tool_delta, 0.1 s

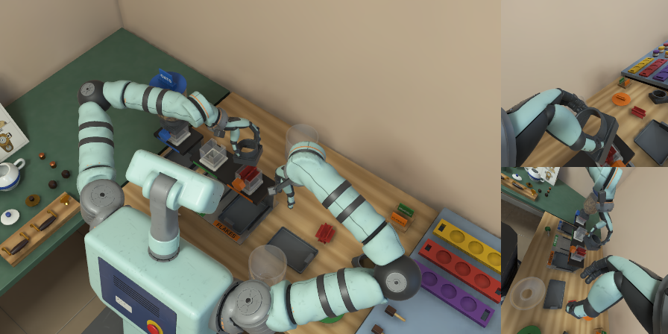R 78 1076 710, 6 97 -22, -30 23 93, 46, tips 13 10 104, 18 69 105, 3 69 105. L -14 1160 930, 28 91 -31, -75 1 -66, 51, tips 13 -6 105, 18 -69 105, 4 -71 105. Base. Camera 1478, -1 80 60, 100 1 0

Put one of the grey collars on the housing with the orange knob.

R500500500500500500500t500500500i500500500m500499500 L489499523492500516485t501483499i499512498m500504499 B500500500
